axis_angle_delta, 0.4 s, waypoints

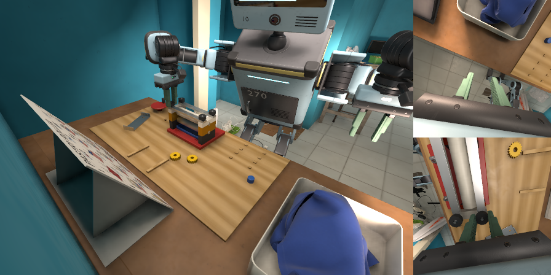R 440 -303 147, 1 0 -100, 100 -7 1, 25. L 399 333 196, 0 0 -100, 2 -100 0, 39. Base. Camera 999 197 470, -72 -42 -55, -52 85 2

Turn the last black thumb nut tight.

right position: 0.0 0.1 0.0; rotation: 0.00 0.00 -1.00 49.3; gripper: 1.6
left position: 0.0 0.0 0.0
base: 0.0 0.0 0.0
